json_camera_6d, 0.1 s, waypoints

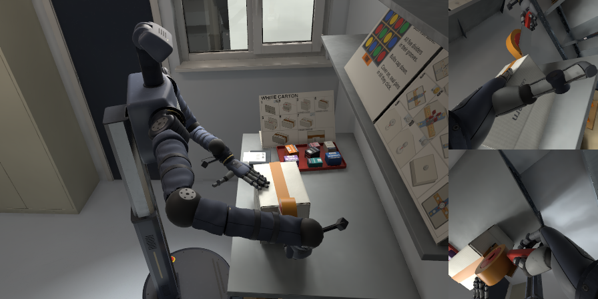R 217 261 1023, -15 -21 97, 24 94 24, 15, tips 21 31 124, 23 63 126, 5 60 124, -12 51 118, -16 28 78. L 91 173 1374, 33 88 33, -65 -4 76, 96, tips 122 -4 33, 22 -150 89, -8 -155 98, -30 -146 95, -39 -124 84. Base. Camera 1095, -8 -82 -57
{"right": {"position": [0.217, 0.261, 1.023], "rotation": [0.960, -0.265, 0.094, 0.236, 0.942, 0.238], "gripper": 0.015, "thumb": [0.021, 0.031, 0.124], "index": [0.023, 0.063, 0.126], "middle": [0.005, 0.060, 0.124], "ring": [-0.012, 0.051, 0.118], "little": [-0.016, 0.028, 0.078]}, "left": {"position": [0.091, 0.173, 1.374], "rotation": [-0.683, 0.472, -0.558, -0.649, -0.042, 0.760], "gripper": 0.096, "thumb": [0.122, -0.004, 0.033], "index": [0.022, -0.150, 0.089], "middle": [-0.008, -0.155, 0.098], "ring": [-0.030, -0.146, 0.095], "little": [-0.039, -0.124, 0.084]}, "base": [0.000, 0.000, 0.000]}

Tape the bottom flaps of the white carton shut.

{"right": {"position": [0.216, 0.228, 1.036], "rotation": [0.962, -0.248, 0.111, 0.226, 0.957, 0.180], "gripper": 0.000, "thumb": [0.021, 0.072, 0.101], "index": [0.019, 0.034, 0.113], "middle": [0.005, 0.047, 0.119], "ring": [-0.012, 0.047, 0.116], "little": [-0.015, 0.029, 0.076]}, "left": {"position": [0.091, 0.182, 1.384], "rotation": [-0.690, 0.458, -0.561, -0.669, -0.106, 0.736], "gripper": 0.096, "thumb": [0.123, -0.003, 0.034], "index": [0.027, -0.145, 0.095], "middle": [0.007, -0.141, 0.114], "ring": [-0.014, -0.147, 0.095], "little": [-0.039, -0.125, 0.083]}, "base": [0.000, 0.000, 0.001]}
